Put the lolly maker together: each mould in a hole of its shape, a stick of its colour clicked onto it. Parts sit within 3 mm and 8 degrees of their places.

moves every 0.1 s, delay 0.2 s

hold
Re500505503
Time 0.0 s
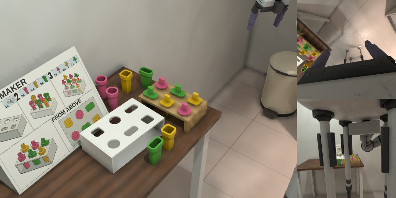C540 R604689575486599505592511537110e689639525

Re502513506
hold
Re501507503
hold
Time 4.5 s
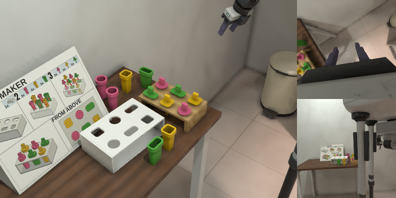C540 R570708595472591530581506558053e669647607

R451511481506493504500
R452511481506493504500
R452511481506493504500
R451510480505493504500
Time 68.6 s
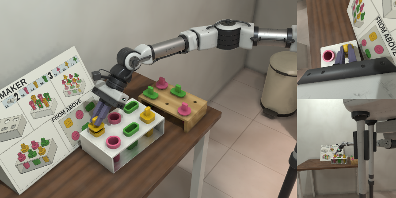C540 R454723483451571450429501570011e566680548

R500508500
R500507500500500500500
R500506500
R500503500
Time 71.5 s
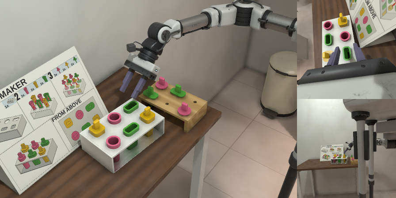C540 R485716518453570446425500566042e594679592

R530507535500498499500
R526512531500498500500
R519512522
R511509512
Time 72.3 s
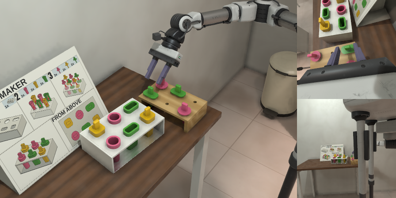C540 R501721537454570445423500564042e612685603

hold
R499503499499499500500
R498507498
R497512497
R496516496500499500500
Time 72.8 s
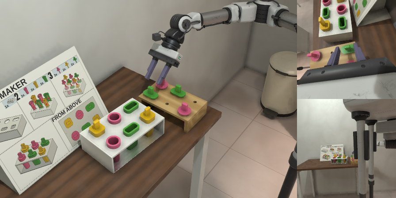C540 R501723536455569444423501563042e612686603

R496517495
R496516495500500499493
R497512496
R498508497500500500500
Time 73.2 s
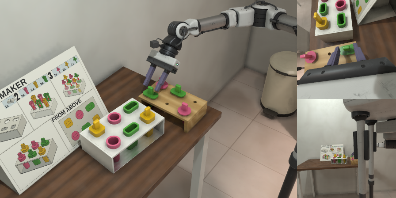C540 R499730534456569443422502563042e610690601

R499504499
hold
hold
R500500500500500500474
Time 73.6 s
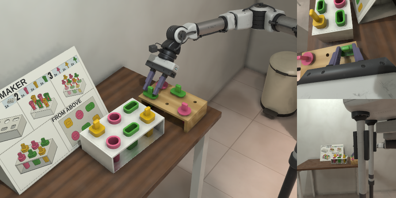C540 R499731534456569443422501563035e609691600

hold
hold
hold
hold
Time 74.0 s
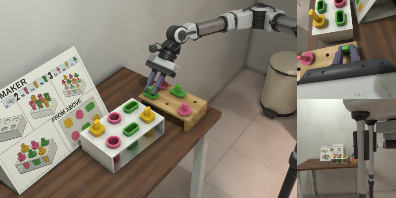C540 R499731534456569443422501563021e609691600

hold
R500494500
R500485500
R500473500
R500464499
R499465498500502500500
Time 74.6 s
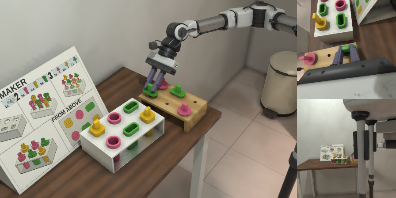C540 R499725534455569443422501563021e609688601

R497472497500506500500
R494479495500512500500
R492485493500516500500
R491489493500518500500
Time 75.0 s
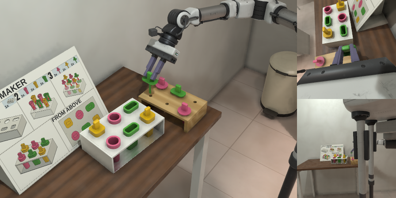C540 R497711532449570450431501572021e608678602

R491490493500518500500
R492492492500518500500
R493493492500518500500
R493495493500519500500
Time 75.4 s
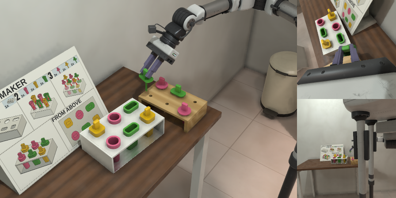C540 R493708529439570463450501586021e606666600

R493496494500519500500
R493496494500519500500
R493496493500519500500
R493497493499519500500
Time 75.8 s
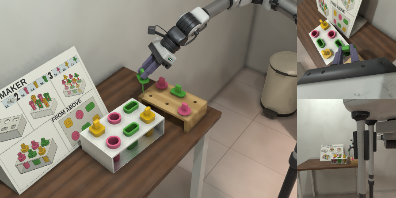C540 R490706526431570482476501597021e600659596

R494498494499518500500
R494499494500518500500
R494499494501519500500
R494500493501519500500
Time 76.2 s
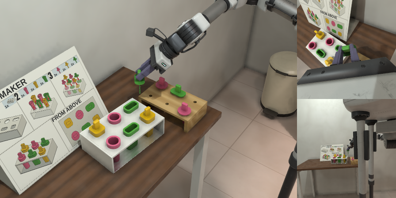C540 R487705523429570504507502600021e592657589

R495500493500519500500
R495500493500519500500
R494500492500518500500
R494500491500518500500
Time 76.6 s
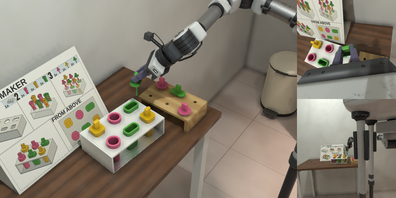C540 R485705521432570522531501595021e582656578

R495500491500519500500
R494501490500519500500
R494503489500518499500
R495505490501515499500
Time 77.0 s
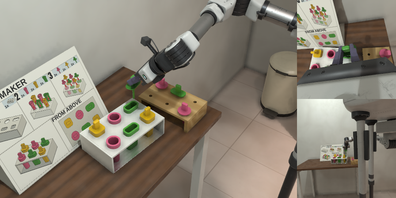C540 R482705517441571540557501582021e574657564

R496505492501511500500
R498503496
hold
R500500500500500500500
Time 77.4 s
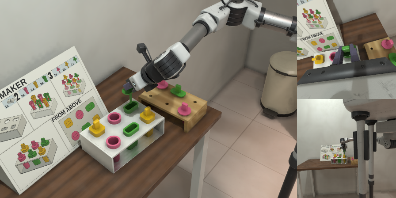C540 R481707514449570550570500572021e569659554

hold
hold
hold
R501505501500501500500
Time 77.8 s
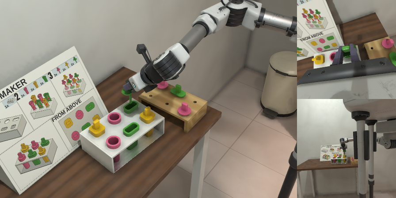C540 R481707513449570550570500572021e568659554

R501512501500502501500
R500522500501502501500
R500529500
R501529500
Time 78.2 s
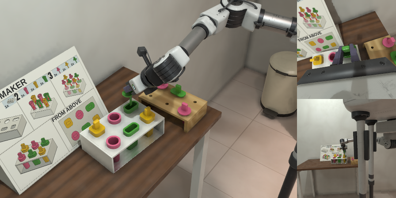C540 R481713514450570551571500570021e568661553

R501524500
R500520500
R500517500
R500514500
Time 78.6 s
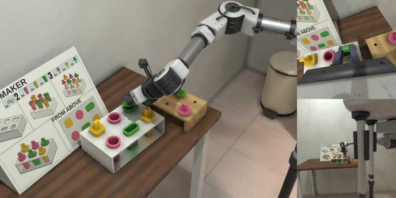C540 R481722514449569552571500570021e567666553

R500512500
hold
hold
R500503501
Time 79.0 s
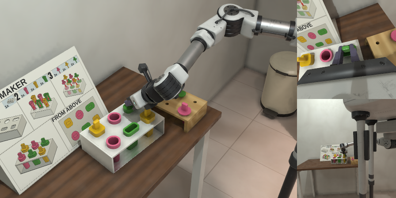C540 R481725514449569552571500570021e567668553

R500501501
R500500500
hold
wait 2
R500500501500500499515
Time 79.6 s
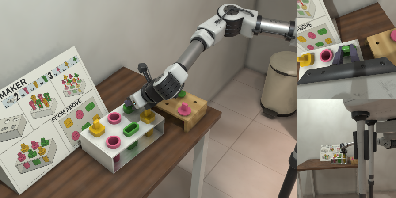C540 R481725514450569551571500570021e567668553

hold
hold
R500500500
hold
hold
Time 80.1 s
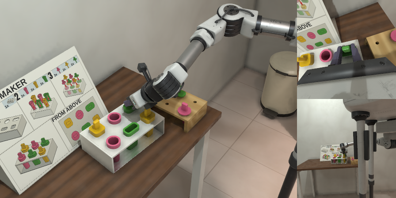C540 R481725514450570551571499570036e567667553

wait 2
R501494499
R503487498500500500496
R504480497
R507477498
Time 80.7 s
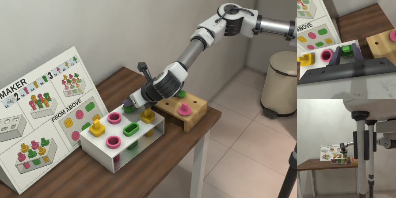C540 R482722513450570551571499570036e567666553

R515478504
R525481512500499500500
R535485519499498500500
R542489523499497500500e523484540
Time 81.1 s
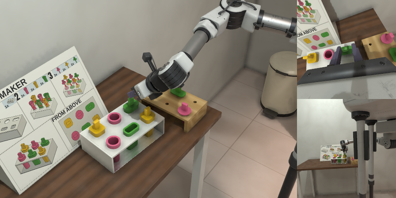C540 R488712515450570551571499571032e570660559

R545494525499497499500
R546500526499497499500
R545509525500497499500
R543515524500497499500
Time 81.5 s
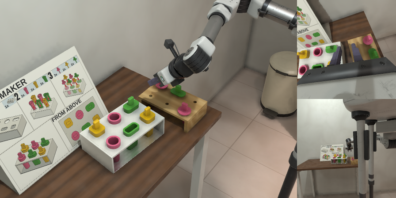C540 R507709525447571547567501574032e582655577

R538522521
R532525517499499499500
R522521511500499499500
R513514506500499499500
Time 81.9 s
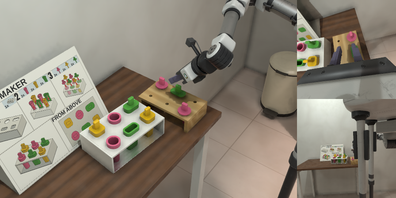C540 R524717534446571545565501576032e592658589

R506507502
hold
hold
hold
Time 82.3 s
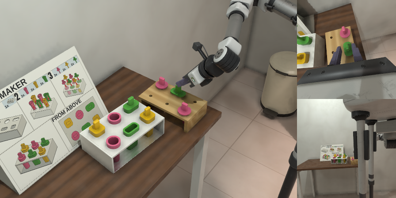C540 R527721536446572544564500577032e594659591

hold
R499503501
R498507502
R496511503500499500500
R495515503
R495517504500499500500
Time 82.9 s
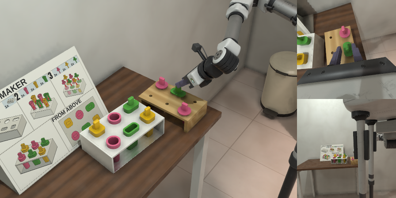C540 R526725537446572544563500577032e594660591

R495517504500499500493
R496512503
R498508502
hold
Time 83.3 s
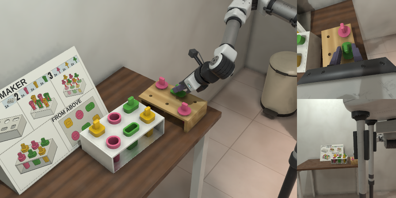C540 R524731538446572544563500578025e594664592

hold
R500500500500500500475
hold
hold
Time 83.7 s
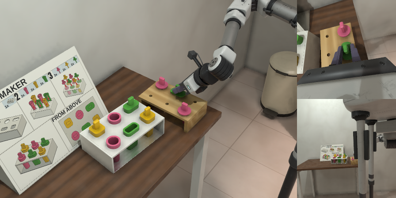C540 R524731538445572543563500578012e594664592

hold
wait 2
R500493500
R500485500
R500473500
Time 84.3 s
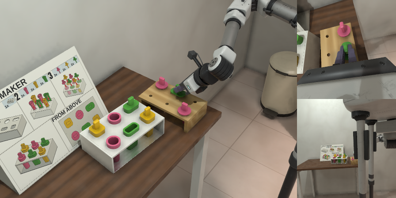C540 R524729538445572543563500578011e594664592

R500465500e506478501
R498465498500499500500
R494472495501497500500
R486477489500492500500
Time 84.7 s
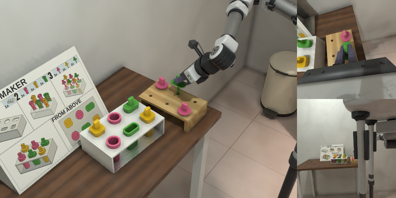C540 R523716538445572543562500579011e596656592

R478479483500486500500
R475482480500482500500
R475486479500481500500
R476490480499481501500
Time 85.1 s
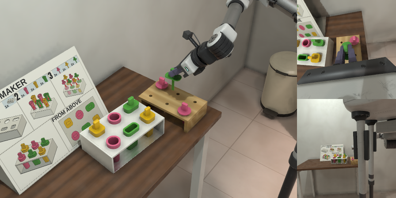C540 R516708532439572533547500588011e596652591

R477494481499481501500
R478497481500481501500
R479498481500481500500
R480499481499481500500
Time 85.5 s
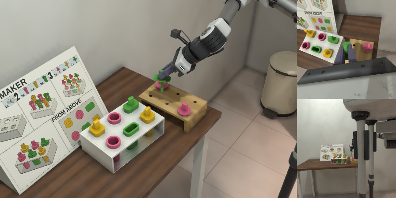C540 R505705523431571514520500598011e595654591

R480500480499481500500
R481500479500481500500
R483500478500481501500e494503495
R484500478500481501500
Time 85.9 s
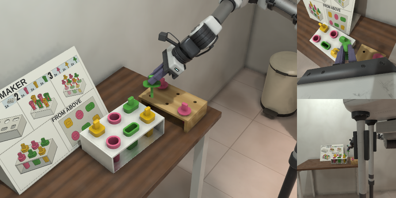C540 R497704514431572493491501600011e593657589

R485500478500481500500
R485500476500482500500
R486500474500482500500
R487500472500481500500
